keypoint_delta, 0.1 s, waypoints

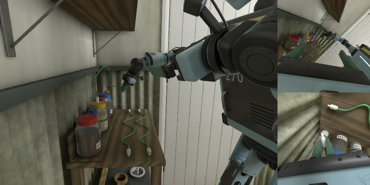R -113 222 1127, -48 84 25, 37 46 -81, 14. L 84 2 374, -32 7 94, 84 -43 32, 110. Base. Camera 399, 0 21 98, 100 0 0

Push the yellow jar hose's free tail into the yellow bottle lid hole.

R501474506480488488459472506 L500500500 B500500500
